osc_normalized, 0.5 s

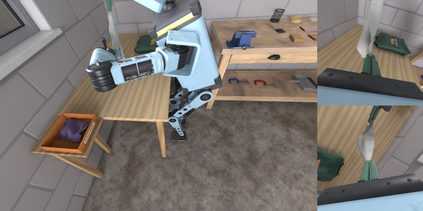R 517 -182 1235, 26 17 -95, 64 71 30, 1. L 496 -26 1025, 15 -92 -36, -99 -16 -1, 2. Base. Camera 49 820 1481, 14 -62 -77, -99 -12 -8

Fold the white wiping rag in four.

[-0.169, 0.071, -0.100, 0.111, 0.160, -0.345, 1.00, -0.112, 0.330, 0.139, 0.255, 0.029, -0.068, 0.99, 0.000, 0.000, 0.000]
